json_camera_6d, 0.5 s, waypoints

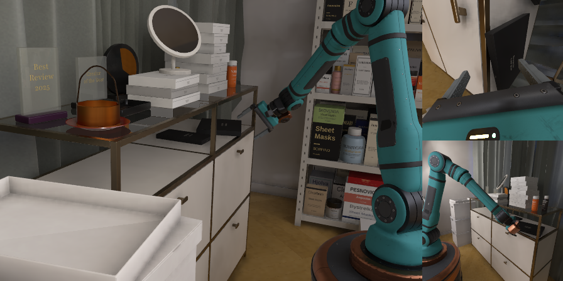R 161 -60 1801, -75 51 41, -62 -75 -20, 108. Camera 416, 4 -97 -25
{"arm": {"position": [0.161, -0.060, 1.801], "rotation": [-0.205, 0.410, -0.889, -0.623, -0.755, -0.204], "gripper": 0.108}}

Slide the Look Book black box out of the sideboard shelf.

{"arm": {"position": [0.159, -0.053, 1.809], "rotation": [-0.352, 0.227, -0.908, -0.622, -0.781, 0.046], "gripper": 0.108}}
